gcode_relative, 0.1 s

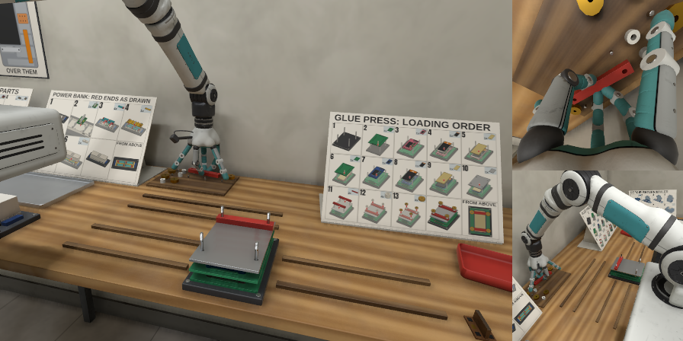R 693 -116 35, 0 0 -100, 98 -20 0, 15, tips 0 -16 146, 100 -32 140, 8 13 146, -8 13 146, -101 -33 139. Base. Camera -199 -474 361, 93 19 -32, 21 -98 4

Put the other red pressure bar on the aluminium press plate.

G91 G1 X0.0 Y0.0 Z0.7 A0.0 B0.0 C0.0 S0.0
